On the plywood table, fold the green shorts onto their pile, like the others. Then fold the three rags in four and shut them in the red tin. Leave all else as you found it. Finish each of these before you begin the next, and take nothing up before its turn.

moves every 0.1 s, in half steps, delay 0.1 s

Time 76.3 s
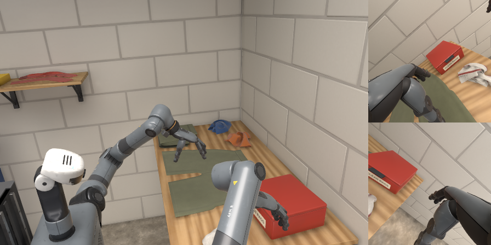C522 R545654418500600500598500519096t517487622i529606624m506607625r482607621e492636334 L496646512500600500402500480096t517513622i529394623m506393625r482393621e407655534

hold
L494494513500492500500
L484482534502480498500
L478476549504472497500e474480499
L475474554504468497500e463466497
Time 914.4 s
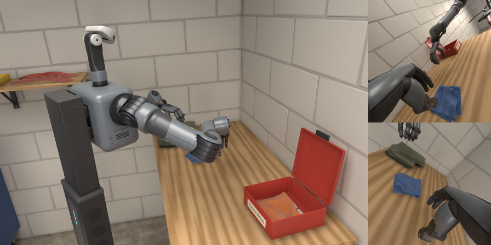C522 R534679588501600505512495599062t517507624i527586625m506586625r484586621e511618477 L478662649529594482420534549025t517474623i525433624m506433624r486433621e364604658

R470518548500482500500 L492500531500508500500
R470518548500482500500 L492500529500508500500
R470518550500480500500 L492500527500510500500
R470520550500480500500 L492500529500510500500
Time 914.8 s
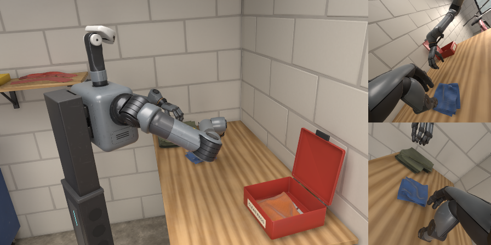C522 R527683599500600504498496600062t517507624i527586625m506586625r484586621e512622488 L476662655528594480423534554025t517474623i525433624m506433624r486433621e366605658

R470518548500482500500 L492500529500510500500
R470518546500482500500 L492500527500510500500
R470520546500482498500 L492500527500510500500
R472518544500484500500 L494500527500510500500
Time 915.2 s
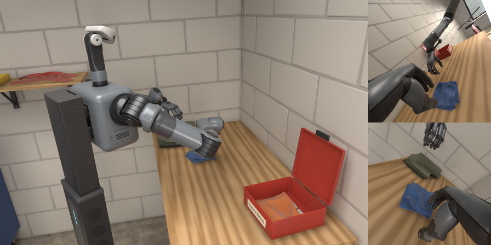C522 R521688609499600504483496599062t517507624i527586625m506586625r484586621e512625499 L474662661526594478428534560025t517474623i525433624m506433624r486433621e369606658

R482510529500490500500 L496500517
L499500504
hold
hold
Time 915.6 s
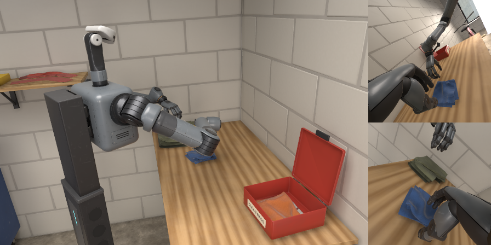C522 R518690614499600503477497597062t517507624i527586625m506586625r484586621e512626503 L473662665526594477430535563025t517474623i525433624m506433624r486433621e370606658

hold
hold
R500502502
R502502502
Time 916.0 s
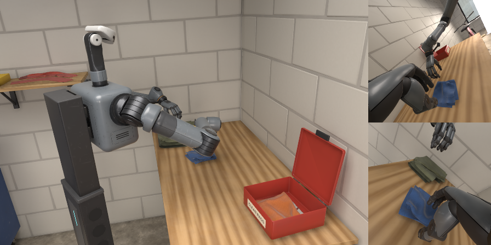C522 R518690614500600504478496597062t517507624i527586625m506586625r484586621e512626503 L473662664525594477430534563025t517474623i525433624m506433624r486433621e370606658

L498500500
hold
R498500500
hold
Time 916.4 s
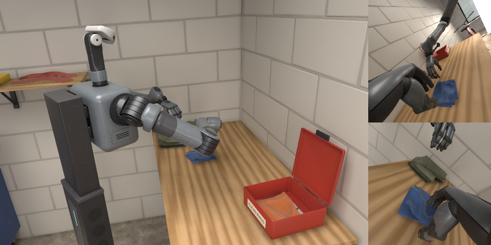C522 R518690614499600504478496597062t517507624i527586625m506586625r484586621e512626503 L473662664526594477430534563025t517474623i525433624m506433624r486433621e370606658

R499508506t500501500i500499500m500499500r500499500
R500522514502500502500
R501532522504500503500
R501536524
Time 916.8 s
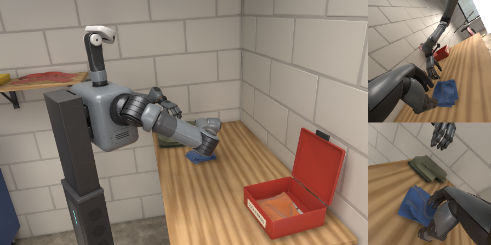C522 R518693617499600505478495597061t517508624i527585625m506585625r484586621e511628506 L473662664526594477430534563025t517474623i525433624m506433624r486433621e370606658

R501534526504500501500
R499534524504500501500
R498532518504500501500
R501524508 L502500498
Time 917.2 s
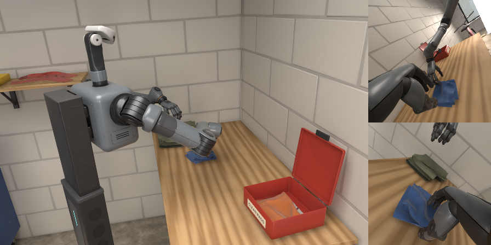C522 R518701622497600507478492597061t517508624i527585625m506585625r484585621e508631512 L473662665525594477430534563025t517474623i525433624m506433624r486433621e370606658

R502520500
R502520498500500500500
R500516498 L500498500
hold
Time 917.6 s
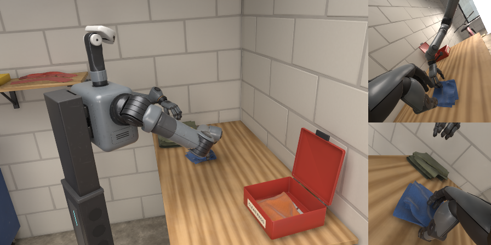C522 R518705622497600508477492597061t517508624i527585625m506585625r484585621e507632514 L473662664525594477430534563025t517474623i525433624m506433624r486433621e370606658

R500500500
hold
hold
R500506500
R500512500
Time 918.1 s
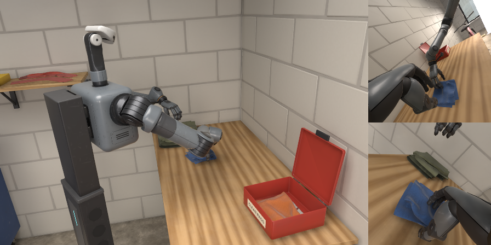C522 R518706622497600508478491597061t517508624i527585625m506585625r484585621e507632514 L473662664525594477430534563025t517474623i525433624m506433624r486433621e370606658

R500514500
R500512500
R500514500
R498514500 L498500500
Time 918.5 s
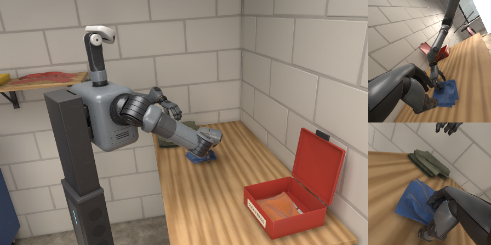C522 R518709623497600508478491597061t517508624i527585625m506585625r484585621e506633515 L473662664525594477430534563025t517474623i525433624m506433624r486433621e370606658

hold
hold
Rt501502500
hold
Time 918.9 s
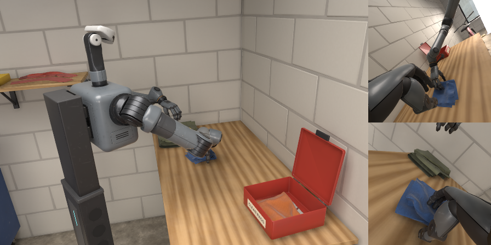C522 R518709623497600508478492597061t516507623i527585625m506585625r484585621e506633515 L473662664526594477430534563025t517474623i525433624m506433624r486433621e370606658

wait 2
R498508502t501506500i500495500m500495500r500496500
R499508504r500495500
R499508504502500502500i500495500m500495500
R497508506t500506500i500495500m500495500r500495500
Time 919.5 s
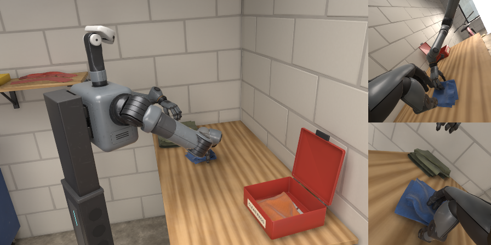C522 R518709623497600507478492597057t517507623i527581625m506581625r484582621e505633516 L473662664526594477430534563025t517474623i525433624m506433624r486433621e370606658

R497508506504500501500i500495500m500495500r500495500
R497508506t500506500i500495500m500494500r500495500
R497508506504500501500t500507500i500495500m500494500r500495500
R497508506i500495500m500494500r500494500e500500502
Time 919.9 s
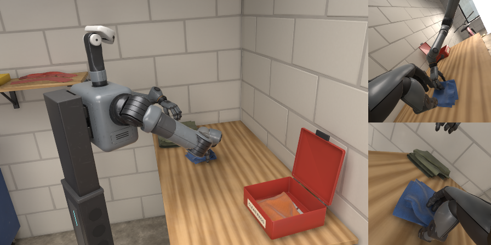C522 R518709624497600508478491597051t516508623i526576625m506574625r485576621e505634517 L473662664526594477430534563025t517474623i525433624m506433624r486433621e370606658

R497508506506500501500i500495500m500494500r501494500
R497508506t501507501i500495500m500494500r501494500
R497510506i500495500m500494500r501494500
R497510506t501508500i500495500m500494500r501494500
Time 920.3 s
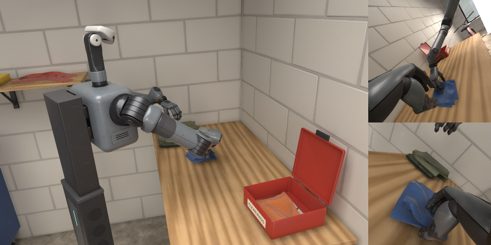C522 R518709626497599510478489597043t516509624i526570625m506567625r485569621e505633518 L473662664526594477430534563025t517474623i525433624m506433624r486433621e370606658

R495510509t500508500i500495500m500494500r501494500
R495510509i500495500m500494500r501494500
R497508506504500501500t501509500i500495500m500494500r501494499
R497508504506500503500i500495500m500494500r501494499
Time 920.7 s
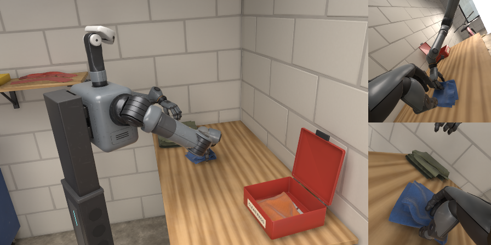C522 R517709627496599510478489597035t516510624i525563625m506560625r486562621e505633519 L473662664526594477430534563025t517474623i525433624m506433624r486433621e370606658

R497508506506500503500t501509500i500495500m500494500r501494500
R497508506t501510500i499494500m500494500
R497508506t501510500i499494500m500494500r500495500
Rt500511500i499494500m500494500r501494500
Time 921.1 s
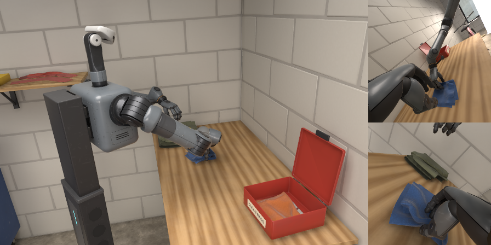C522 R517708628495599513478487597022t516516624i524557625m506552625r487555621e505634519 L473662664526594477430534563025t517474623i525433624m506433624r486433621e370606658

R497508504504500501500t500510499i499494499m500496499r501494500
R498506502506500501500t500511499i499494499r500495500 L502500500
Rt500510499i500495499
hold
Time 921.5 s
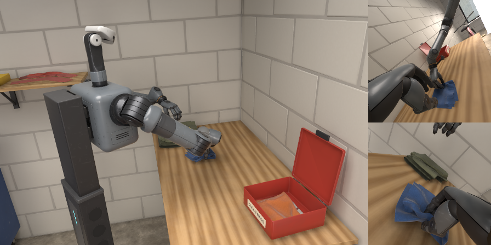C522 R517709629495599515478485596007t516526624i524550625m506548625r487549621e504634519 L473662664526594477430534563025t517474623i525433624m506433624r486433621e370606658

Rt500507500m500499500
Rt500508500
Rt500508500
Rt501512497i500495498m500497498
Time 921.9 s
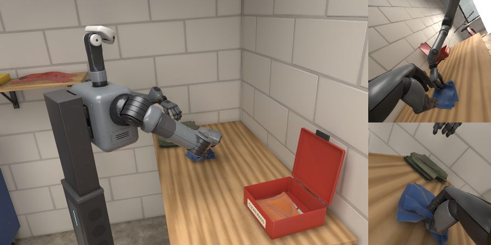C522 R517709629495599515478484596004t516529624i524550625m506548625r487548621e504634519 L473662664526594477430534563025t517474623i525433624m506433624r486433621e370606658

Rt503527490i499486494m500492496
Rt505540481i498477489m500488493
Rt506542478i498475487m500487492
hold
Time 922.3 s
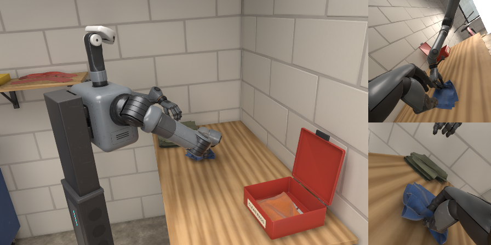C522 R517709629495599515478484596000t516532624i524548624m506548625r487548621e504634519 L473662664526594477430534563025t517474623i525433624m506433624r486433621e370606658

Rt507542478i498477487
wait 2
R500498500
R500488500
R498480502
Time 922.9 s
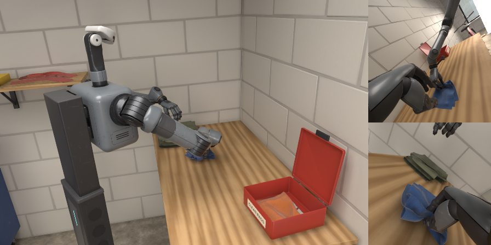C522 R517708629495599515478484596000t516533624i524548624m506549625r487548621e505634518 L473662664526594477430534563025t517474623i525433624m506433624r486433621e370606658

R499476504 L500500500
R499474504498500498500 L500500500
R499470504496500499500
R499470506494500497500
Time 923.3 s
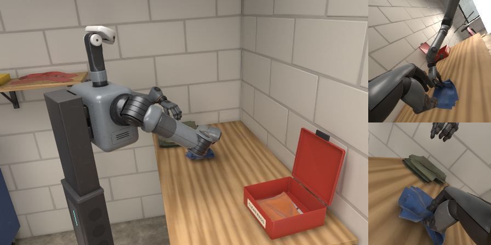C522 R517703630496599514478485596000t516533624i524548624m506549625r487548621e506632518 L473662664526594477430534563025t517474623i525433624m506433624r486433621e370606658

R497470508494500497500 L498500500
R497470506494500497500
R497470506494500497500
R499480504
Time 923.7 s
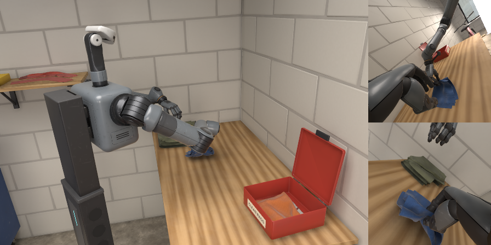C522 R516697631498600510478490597000t516533624i524548624m506549625r487548621e508629519 L473662665525594477430534563025t517474623i525433624m506433624r486433621e370606658

R500492500
hold
hold
L502500500
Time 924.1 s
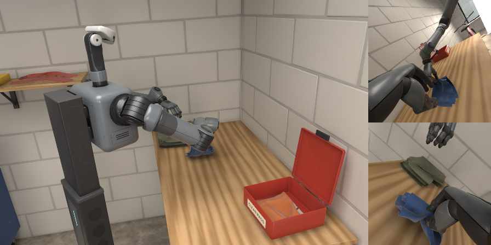C522 R516695631498600509478491597000t516533624i524548624m506549625r487548621e508629519 L473662665525594477430534563025t517474623i525433624m506433624r486433621e370606658

hold
hold
R499484504
R497466508498500498500
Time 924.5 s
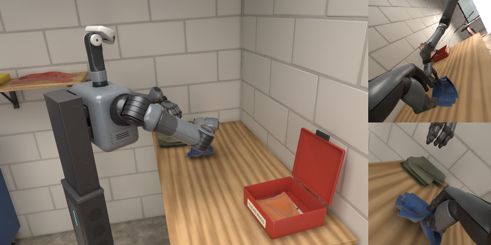C522 R516694632498600509478491597000t516533624i524548624m506549625r487548621e508629519 L473662665525594477430534563025t517474623i525433624m506433624r486433621e370606658

R498454512496500499500
R496452513
R496454513498500500500
R497454510496500499500e512474511
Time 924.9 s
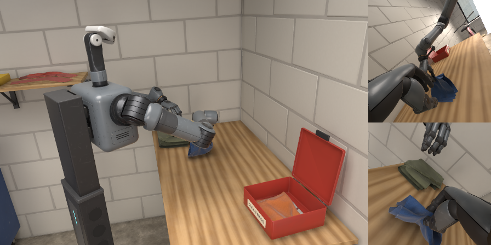C522 R515684634499600506478494597000t516533624i524548624m506549625r487548621e510625521 L473662665526594477430534563025t517474623i525433624m506433624r486433621e370606658

R500458498496502499500
R506462483498504500500
R509464475498506500500
R510464470498506500500
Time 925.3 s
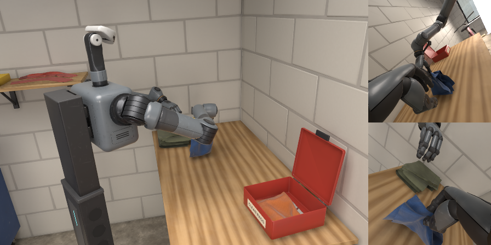C522 R516675632500600504480496598000t516533624i524548624m506549625r487548621e513621518 L473662665526594477430534563025t517474623i525433624m506433624r486433621e370606658

R508466473498506500500
R508466473498508500500
R508466473498508500500
R510466472496506501500
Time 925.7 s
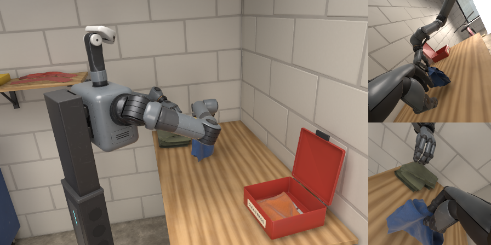C522 R518668626500600503486497599000t516533624i524548624m506549625r487548621e515619512 L473662665526594477430534563025t517474623i525433624m506433624r486433621e370606658

R512470466498508500500
R514478456498510500500
R517484449498510500500
R519484449498510500500
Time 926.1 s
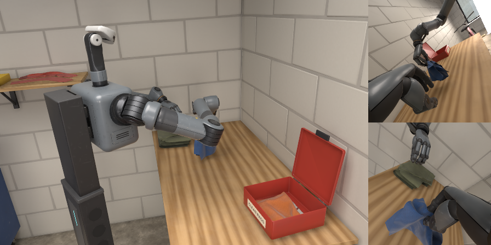C522 R521663617500600501493499600000t516533624i524548624m506549625r487548621e517616503 L473662665526594477430534563025t517474623i525433624m506433624r486433621e370606658

R519486449498510500500
R519486449500512500500
R517486449500512500500
R517484449498510500500e502476451
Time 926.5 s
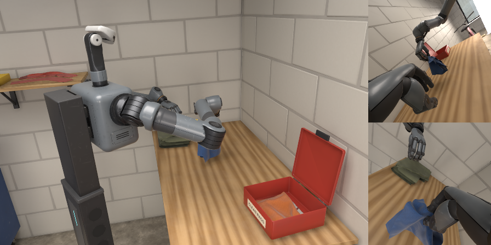C522 R525660606500600501501499600000t516533624i524548624m506549625r487548621e517614492 L473662665526594477430534563025t517474623i525433624m506433624r486433621e370606658

R517484449498510500500
R518484451498510500500
R517484449498510500500
R517486449498510500500 L498500500
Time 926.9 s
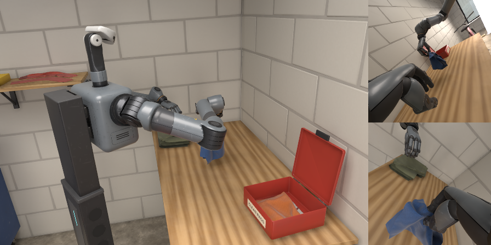C522 R529656595500600500509500600000t516533624i524548624m506549625r487548621e516609481 L473662665525594477430534563025t517474623i525433624m506433624r486433621e370606658

R512490466500508500500 L500500498
R504496485
L500500500
R500500502
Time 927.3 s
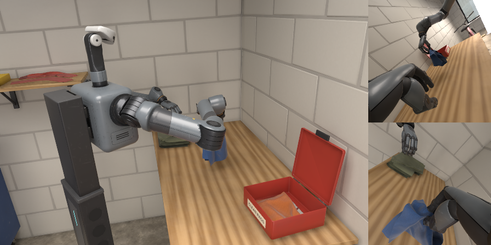C522 R530655590500600500512500599000t516533624i524548624m506549625r487548621e515607477 L473662664526594477430534563025t517474623i525433624m506433624r486433621e370606658

hold
hold
hold
hold
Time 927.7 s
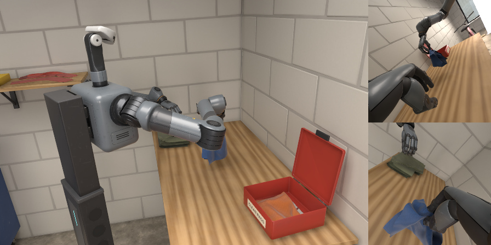C522 R530655590500600500512500599000t516533624i524548624m506549625r487548621e515607477 L473662664526594477430534563025t517474623i525433624m506433624r486433621e370606658

hold
hold
hold
hold
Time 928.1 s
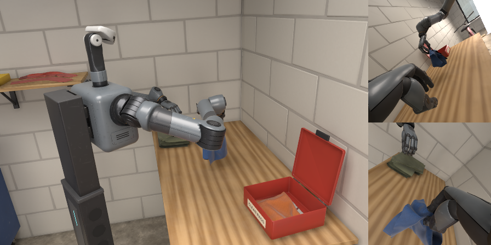C522 R531655590500600500512500599000t516533624i524548624m506549625r487548621e515607477 L473662664525594477430534563025t517474623i525433624m506433624r486433621e370606658

hold
hold
hold
hold
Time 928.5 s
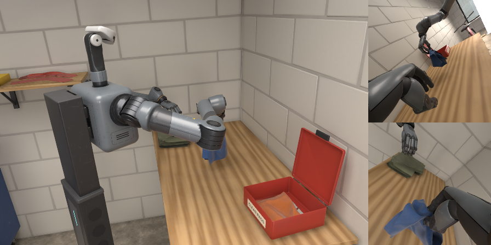C522 R531655590500600500512500599000t516533624i524548624m506549625r487548621e515607477 L473662664525594477430534563025t517474623i525433624m506433624r486433621e370606658

hold
hold
hold
hold
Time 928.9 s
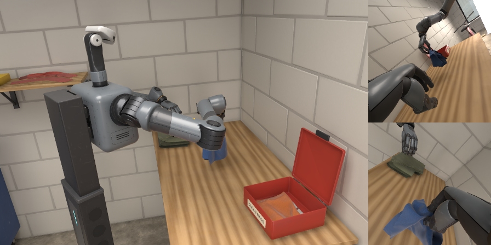C522 R531655590500600500512500599000t516533624i524548624m506549625r487548621e515607477 L473662664525594477430534563025t517474623i525433624m506433624r486433621e370606658

hold
hold
hold
hold
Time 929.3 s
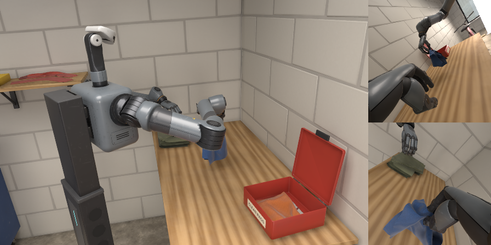C522 R531655590500600500512500599000t516533624i524548624m506549625r487548621e515607477 L473662664525594477430534563025t517474623i525433624m506433624r486433621e370606658

hold
hold
hold
R511494480500510500500
R521490459498520500500
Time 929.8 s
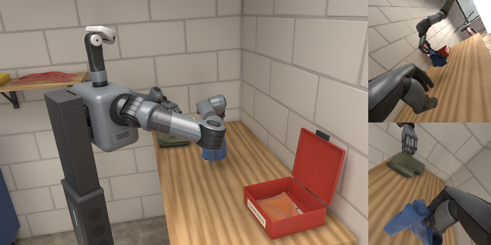C522 R531654589500600500515500599000t516533624i524548624m506549625r487548621e515606476 L473663665525594477430534563025t517474623i525433624m506433624r486433621e370606658

R524488450498522500500
R524488450500522500500
R522490451498524500500
R522488453498524500500
